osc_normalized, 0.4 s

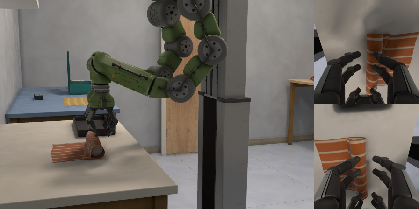R 387 -80 86, 1 0 -100, -100 1 -1, 28, tips 18 -22 147, 18 22 147, -18 23 147, -18 -22 146. L 391 49 86, 1 0 -100, 100 -2 1, 28, tips 18 22 147, 18 -22 146, -18 -22 147, -18 23 146. Base. Camera 545 1453 407, -25 -96 -15, -97 25 0

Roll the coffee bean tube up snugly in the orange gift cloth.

[-0.148, 0.030, -0.016, 0.000, 0.000, 0.000, 0.56, 0.000, 0.000, 0.000, 0.000, 0.000, 0.000, 0.000, 0.000, 0.000, 0.000, 0.000, 0.000, -0.148, -0.031, -0.013, 0.000, 0.000, 0.000, 0.56, 0.000, 0.000, 0.000, 0.000, 0.000, 0.000, 0.000, 0.000, 0.000, 0.000, 0.000, 0.000, 0.000, 0.000, 0.000]
